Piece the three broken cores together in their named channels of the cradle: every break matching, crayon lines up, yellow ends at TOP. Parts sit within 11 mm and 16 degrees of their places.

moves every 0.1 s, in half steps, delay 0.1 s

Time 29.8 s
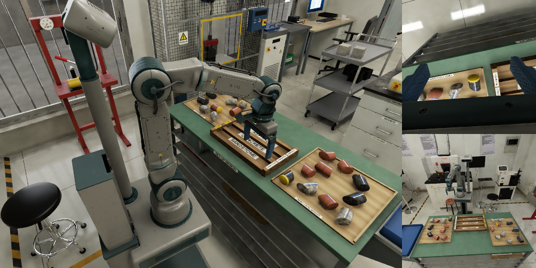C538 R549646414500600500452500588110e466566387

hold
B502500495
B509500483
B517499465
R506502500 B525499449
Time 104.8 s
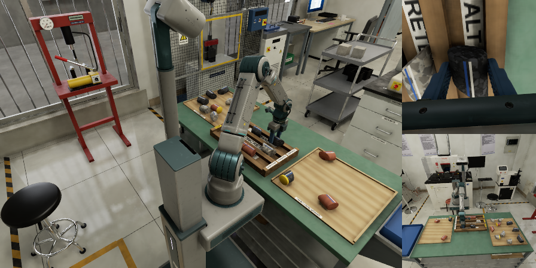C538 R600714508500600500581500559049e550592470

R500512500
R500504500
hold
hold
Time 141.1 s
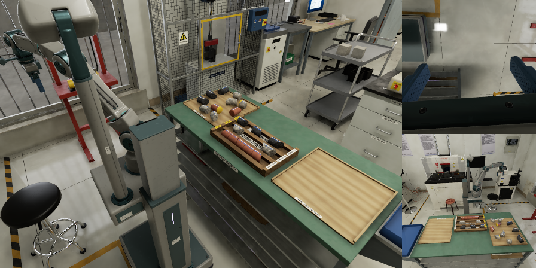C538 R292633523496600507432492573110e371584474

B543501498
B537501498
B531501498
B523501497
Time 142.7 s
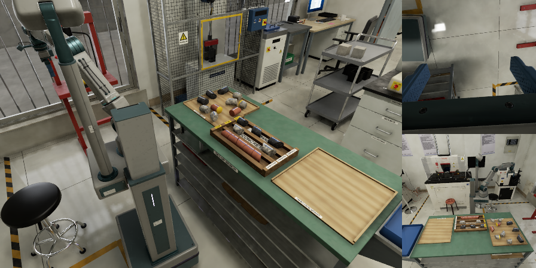C538 R287633570497600507444492582110e357584510

B516499436
B517499430
B518499427
R502500501 B519499423
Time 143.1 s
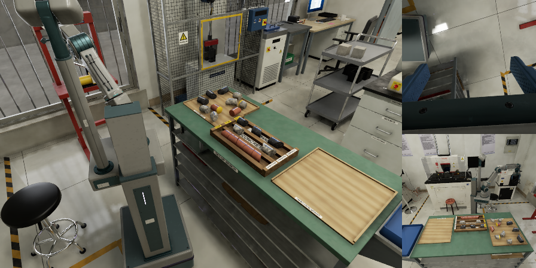C538 R304633597499600508460492591110e363584526

B520499419
B521498415
B521498413
B522498412
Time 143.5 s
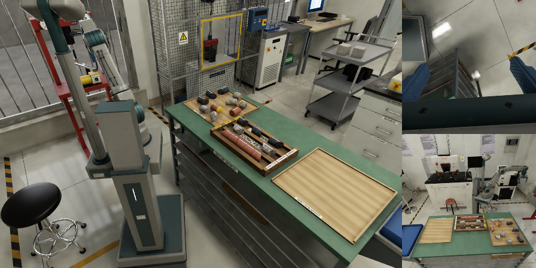C538 R333633627500600508481492598110e374584544

B522498412
B522498411
R503500500 B522498411
B522498412
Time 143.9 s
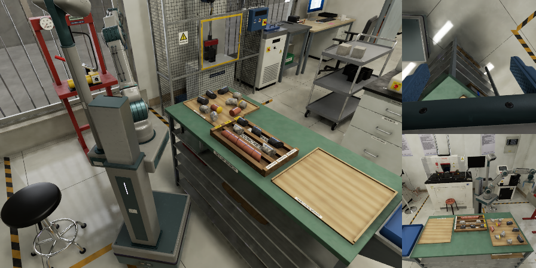C538 R372633651502600507507493599110e390584561

B522498413
B522498415
B521498418
B520498420
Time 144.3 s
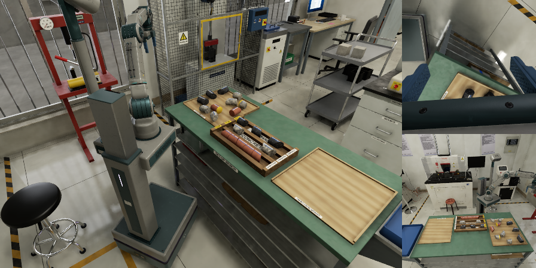C538 R416633665504600506532493595110e411584573

B519498424
B519498428
B518498433
B516498437
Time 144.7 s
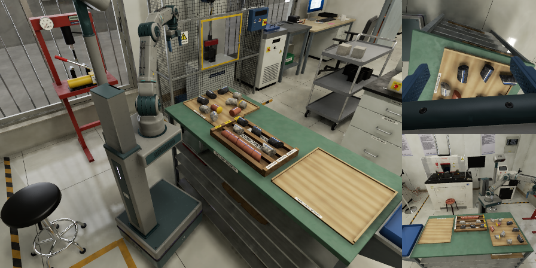C538 R458633667505600505553493585110e431584579

R498498499 B515498443
B514498449
R499500502 B512498455
B510499460
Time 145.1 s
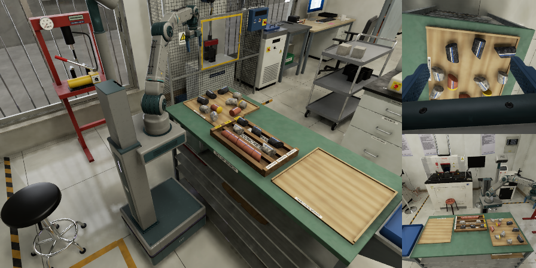C538 R490633662506600504567493574110e448584580

B509499466
B508499471
R497500500 B506499477
B504499484
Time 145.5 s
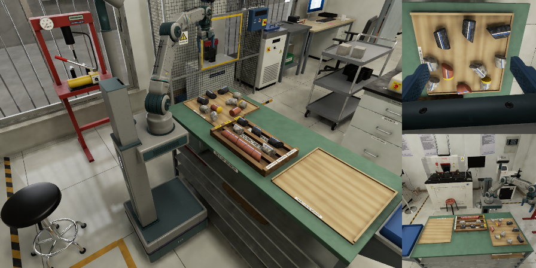C538 R509633657507600504575493566110e458584580

B502499491
hold
hold
R503512503500492500460 B500500500
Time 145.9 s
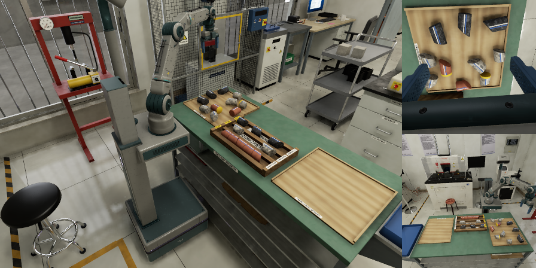C538 R514633655507600503577493564110e461584579

R512528508497482500460
R522556514497466500475
R533580520497448500500
R540598524494436500500
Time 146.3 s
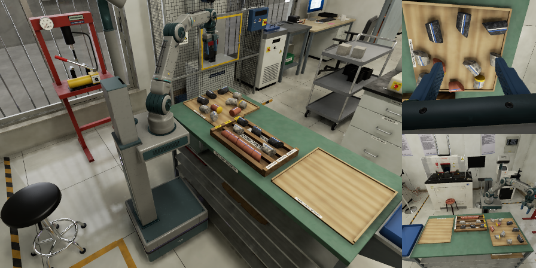C538 R516640657506600503567493574070e463586581

R545610528494428500500
R548616530496426502500
R548616530496424502500
R546616529496424502500
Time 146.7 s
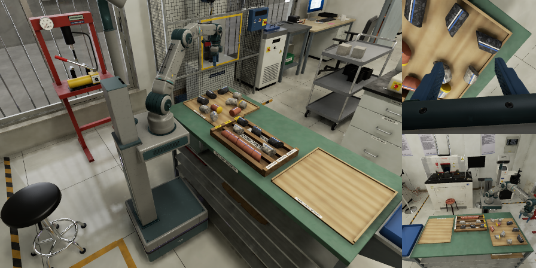C538 R525663663504600502521497598068e473596589

R546616529497424500500
R546614529499426502500
R545608528497430503500
R539594523499440502500
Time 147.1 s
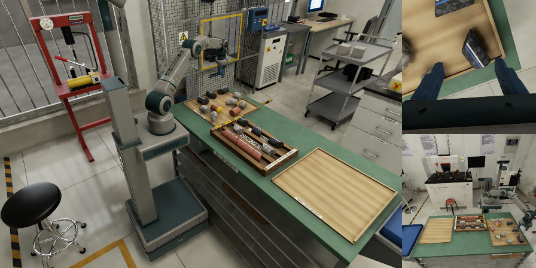C538 R535689669502600501464500593068e485613596

R530574518500452500500
R521548513500466500500
R513530509500480500500
R505514504
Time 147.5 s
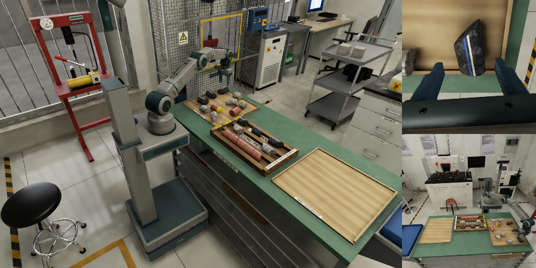C538 R542705673500600500433500574068e492631601

R500502500500498500500
hold
hold
R499508502500498500500
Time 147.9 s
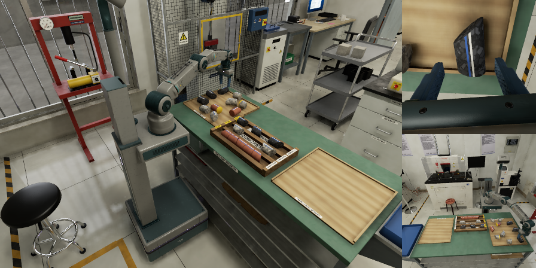C538 R543707673500600500430500571068e493634602

R500516503
R499530504500498500500
R500540503
R499540502
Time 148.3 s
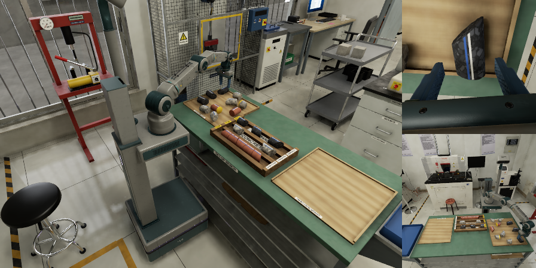C538 R543711674500600500429500570068e493636602

R502532501
R500520500
R501512498
hold
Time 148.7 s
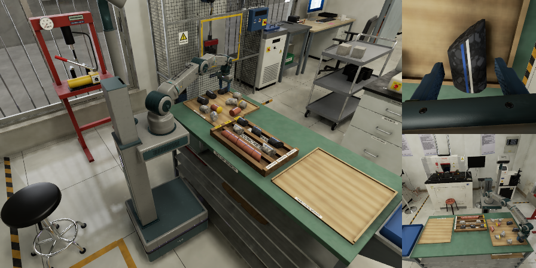C538 R543718674500600500429500570068e494640603

R500502500
hold
hold
R500498500502498501470
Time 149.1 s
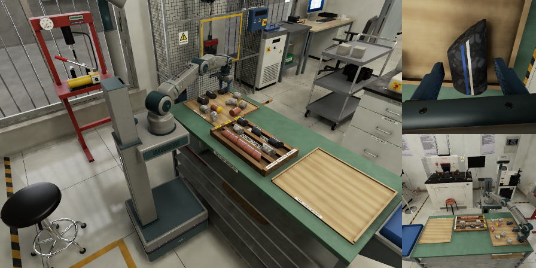C538 R543719674500600500429500570068e494640603

hold
R501500498500500500500
hold
R500498500
R500486497
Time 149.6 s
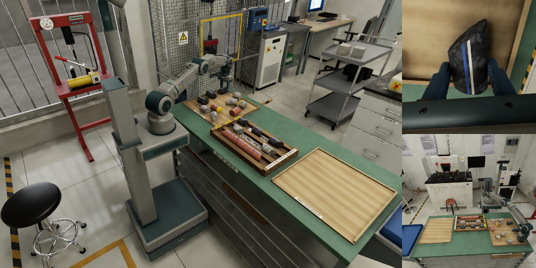C538 R543719674500600500428500570049e494640603

R501470496500502500500
R507442480501506498500
R512426458500514500500
R523428427500524500500
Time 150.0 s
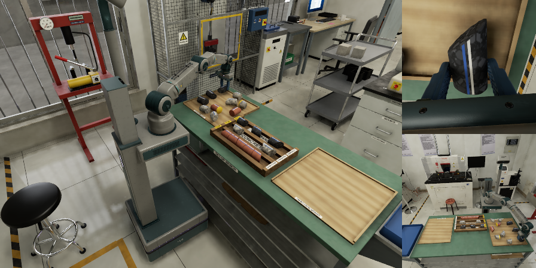C538 R543713672500600500430500571049e494634601

R534448402500530500500
R539470383500536500500
R541488375499540502500
R543496373499542502500
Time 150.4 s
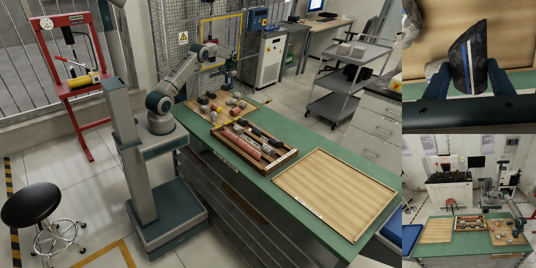C538 R550702653501600501447500585049e494613589

R544498372500542500500
R544498372500540500500
R543498373499540502500
R543498373499542502500
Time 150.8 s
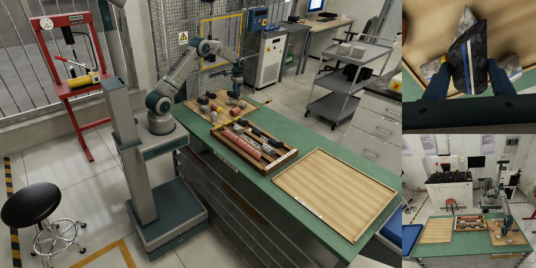C538 R560701625501600501476499597049e497602576

R543498373500542500500
R544498372500542500500
R544498375500540500500
R544498375500540500500
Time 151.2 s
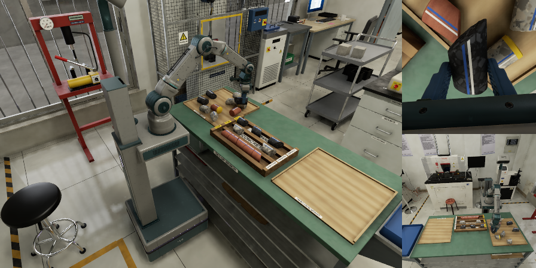C538 R569702597500600500508500600049e500597565

R543498373500542500500
R543498373500542500500
R543498373499540502500
R544498375499540502500
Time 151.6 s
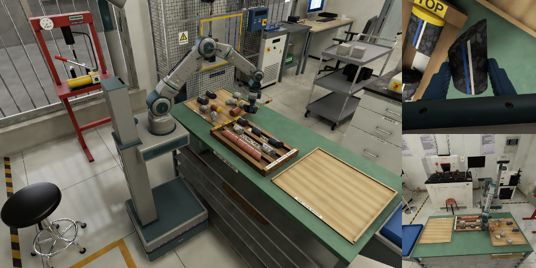C538 R579702569500600500538499592049e504596555

R544498375500542500500
R543498376500542500500
R540498382500538500500
R535498398500532500500
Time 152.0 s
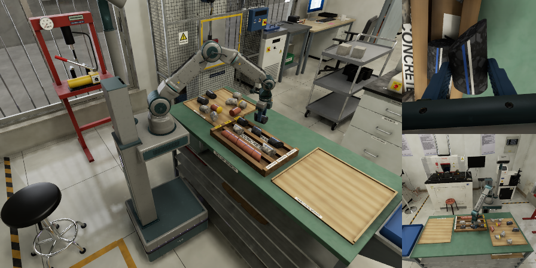C538 R588702542500600500565500576049e511600545

R528498418498526499500
R518498445498518499500
R509498468500510500500
R505498485500504500500
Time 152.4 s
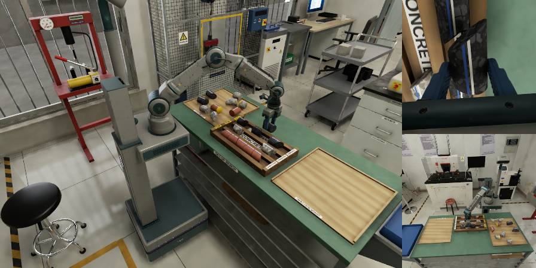C538 R595702523500600500579500561049e516604538

R501496496501502498500
hold
R499496502500500500500
R500498500
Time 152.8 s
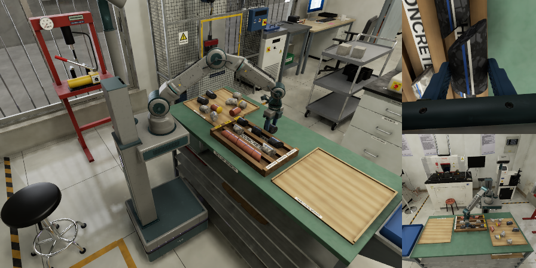C538 R595702522500600501580499559049e516604537

R497502497
R494506495
R493506496
R493508496
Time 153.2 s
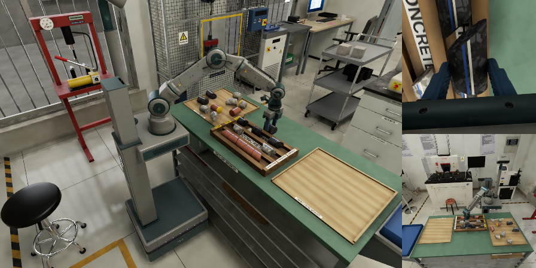C538 R595703521500600500580500560049e516605537

R494520495
R494532492
R492540494
R492540494
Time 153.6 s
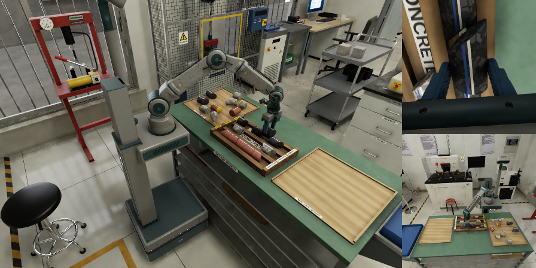C538 R593708520500600500580500560049e517606536

R494534495
R495526496
R495518496
R497512497
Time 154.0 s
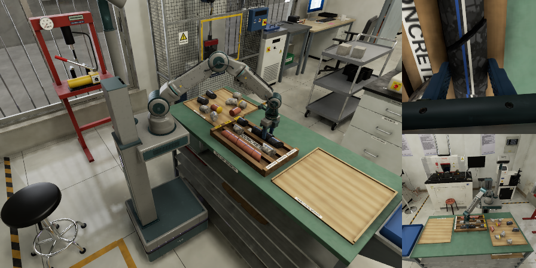C538 R592716519500600500580500560049e519608536

R500506497
hold
hold
R500498500
hold
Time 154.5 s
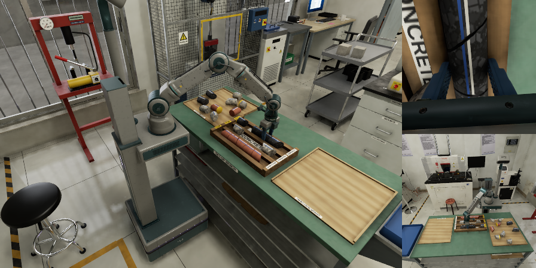C538 R592717518500600500580500560049e520609535

hold
hold
R500500500500500500511
hold
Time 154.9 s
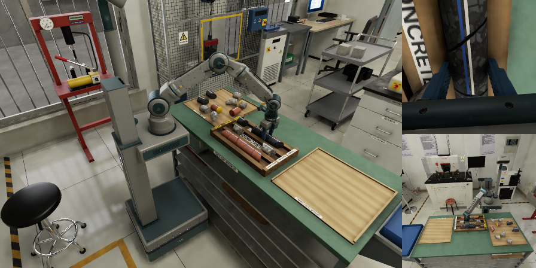C538 R592717518500600500580500560051e520609535

hold
hold
R500496500
R500488500
R500474500
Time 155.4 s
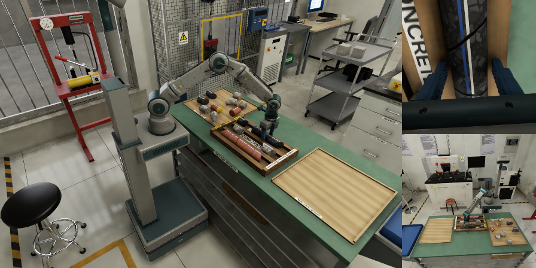C538 R592716518500600500580500559060e520609535

R498458506
R494452519499502502500
R489462543
R486480572500500500508
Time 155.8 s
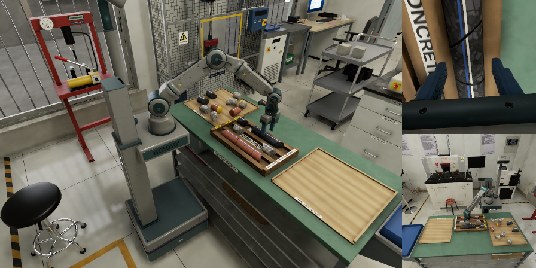C538 R591708521500600500581500559060e517605537

R481492597500500500500
R476500614
R474500623500502500500
R473502624
